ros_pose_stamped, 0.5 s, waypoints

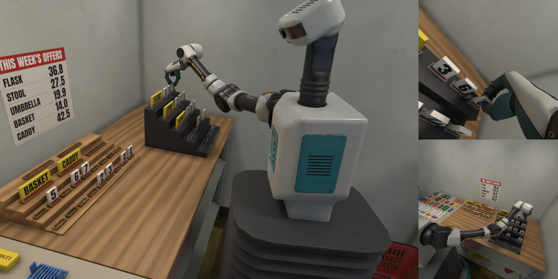R 495 -751 241, 1 -34 -94, 98 -17 8, 4, tips 14 37 124, 23 55 125, 6 55 125, -10 43 56, -22 41 51. Base. Camera 253 622 619, 2 -90 -44, -99 -6 9
pose: {position: {x: 0.4949, y: -0.7514, z: 0.2413}, orientation: {x: 0.759, y: 0.628, z: -0.104, w: 0.137}}
gripper: {position: 0.0036}
thumb: {thumb_x: 0.0144, thumb_y: 0.0365, thumb_z: 0.1240}
index: {index_x: 0.0234, index_y: 0.0547, index_z: 0.1251}
middle: {middle_x: 0.0063, middle_y: 0.0554, middle_z: 0.1250}
ring: {ring_x: -0.0103, ring_y: 0.0428, ring_z: 0.0558}
little: {little_x: -0.0221, little_y: 0.0415, little_z: 0.0507}
base: {forward: 0.0000, left: 0.0000, turn_left: 0.000}

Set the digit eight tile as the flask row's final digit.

pose: {position: {x: 0.4944, y: -0.7514, z: 0.2383}, orientation: {x: 0.759, y: 0.628, z: -0.104, w: 0.137}}
gripper: {position: 0.0000}
thumb: {thumb_x: 0.0149, thumb_y: 0.0394, thumb_z: 0.1239}
index: {index_x: 0.0233, index_y: 0.0526, index_z: 0.1245}
middle: {middle_x: 0.0063, middle_y: 0.0538, middle_z: 0.1245}
ring: {ring_x: -0.0106, ring_y: 0.0425, ring_z: 0.0557}
little: {little_x: -0.0214, little_y: 0.0415, little_z: 0.0515}
base: {forward: -0.0002, left: 0.0003, turn_left: 0.000}
